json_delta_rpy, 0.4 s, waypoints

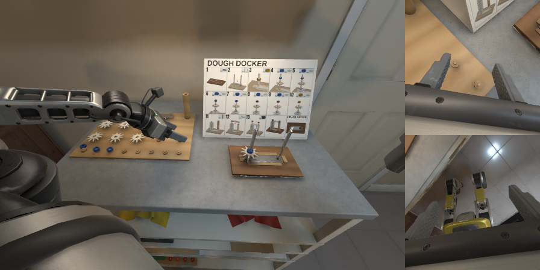R 319 -121 288, 0 0 -100, 0 -100 0, 110. L 396 355 80, 66 -25 -71, -36 -93 0, 68. Base. Head 35 40. Camera 110 49 412, 63 44 -64, 57 -82 0

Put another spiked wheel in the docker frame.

{"right": {"position": {"x": 0.1, "y": 0.0, "z": 0.2}}, "left": {"position": {"x": -57.8, "y": 146.1, "z": -13.3}, "rotation": {"roll": -0.2, "pitch": 0.0, "yaw": -0.3}}}
